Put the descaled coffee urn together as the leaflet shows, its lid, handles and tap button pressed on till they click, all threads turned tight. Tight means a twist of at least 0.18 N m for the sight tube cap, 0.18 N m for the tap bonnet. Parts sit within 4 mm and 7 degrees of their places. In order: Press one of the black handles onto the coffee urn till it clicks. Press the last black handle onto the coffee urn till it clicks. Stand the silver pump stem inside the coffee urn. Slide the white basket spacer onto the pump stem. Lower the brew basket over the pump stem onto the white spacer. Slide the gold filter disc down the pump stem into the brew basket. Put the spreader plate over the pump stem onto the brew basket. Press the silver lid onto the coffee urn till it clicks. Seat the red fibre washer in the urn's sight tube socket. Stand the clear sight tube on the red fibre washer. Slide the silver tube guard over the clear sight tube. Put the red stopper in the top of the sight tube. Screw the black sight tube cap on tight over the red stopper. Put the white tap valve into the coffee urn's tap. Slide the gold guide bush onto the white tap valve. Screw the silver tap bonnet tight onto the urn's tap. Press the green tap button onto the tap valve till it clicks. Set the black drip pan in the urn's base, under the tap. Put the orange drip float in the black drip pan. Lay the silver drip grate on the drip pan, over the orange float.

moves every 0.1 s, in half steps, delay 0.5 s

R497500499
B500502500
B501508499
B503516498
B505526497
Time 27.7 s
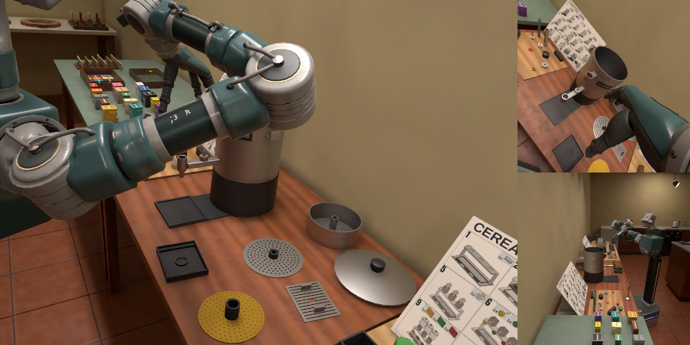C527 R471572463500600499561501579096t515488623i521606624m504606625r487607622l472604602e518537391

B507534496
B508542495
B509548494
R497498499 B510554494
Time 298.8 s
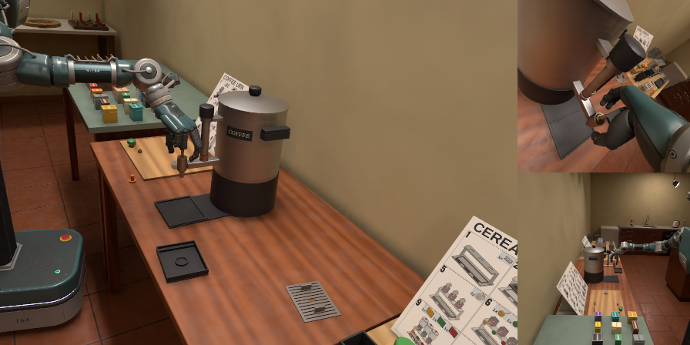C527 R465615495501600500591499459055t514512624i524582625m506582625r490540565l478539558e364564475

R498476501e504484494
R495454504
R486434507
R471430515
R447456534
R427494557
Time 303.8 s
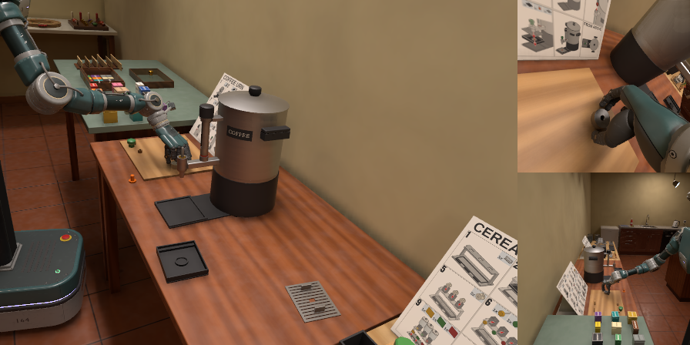C527 R450659563500600500591500459046t515516625i524577626m506577626r490540566l478539560e368592517

R498488501t501513497l501501497
R498466501t501515497i499493498m500493498r500500497l501500497
R502446487t501512498i499494499m500494499r500500497
R507434466t501510498i499495499m500495499l500500498
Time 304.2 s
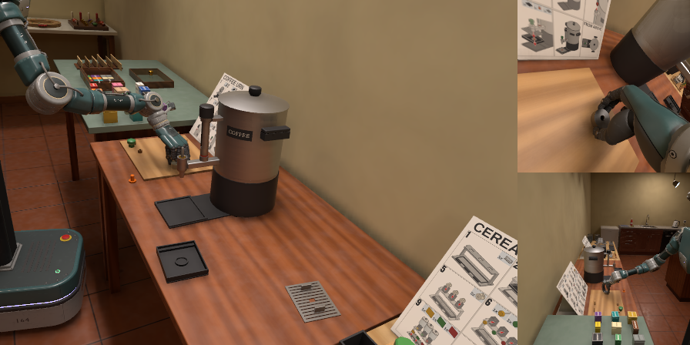C527 R450659563500600500591500459034t515521625i524570626m506571626r490540566l478539560e368592517

R511430443r500500497l500500498e507470444
R514430429l500500498e508464435
R517430419r500501497l500500498
R519432412
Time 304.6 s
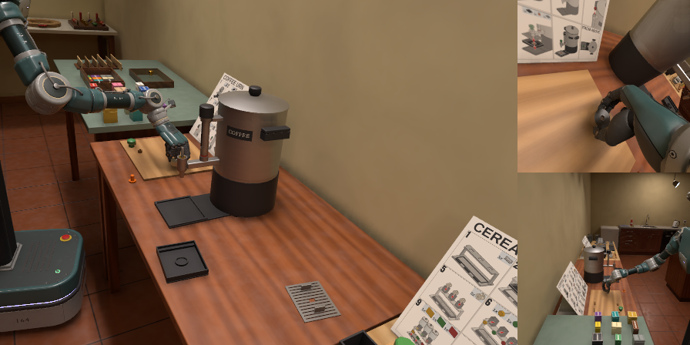C527 R450655563500600500591500459032t515522624i524569625m506569625r490540562l479540556e368592516

R518432410t500510498l500501498
R518434410r499501498
R518434410
R520434410e496448442
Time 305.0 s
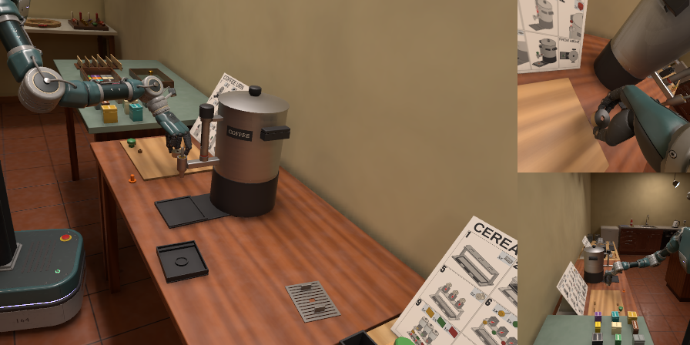C527 R452641551500600500591500459032t515522624i524569625m507570625r490540559l479540554e369587505

R520434410r500502499l500501499e497444446
R520432410
R516434411
R517440413
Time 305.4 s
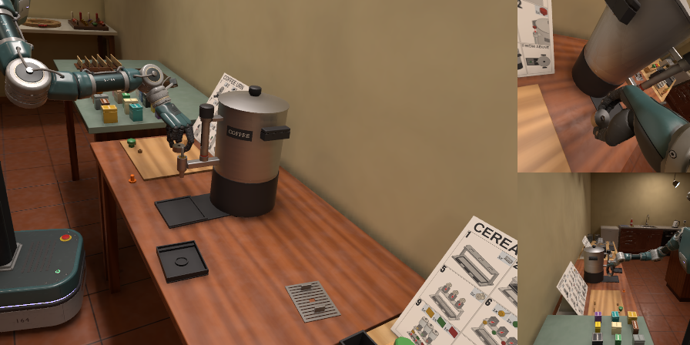C527 R457627533500600500591500459032t515522624i524569625m507570625r490541557l479541552e369578492

R515450420
R513464431
R509482450
R506502470
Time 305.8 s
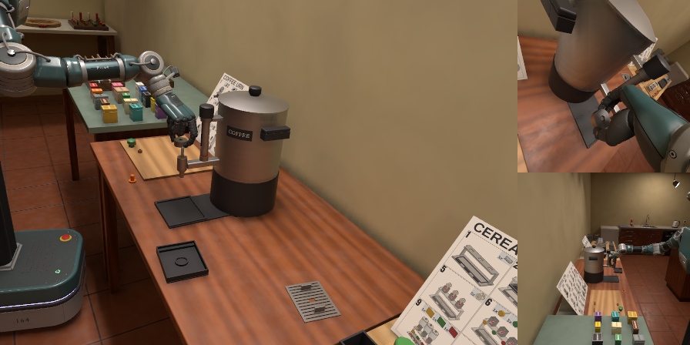C527 R461614514500600500591500459032t515522624i524569625m507570625r490543556l478542551e368568481

R502512487
R499510496
R496504499
hold
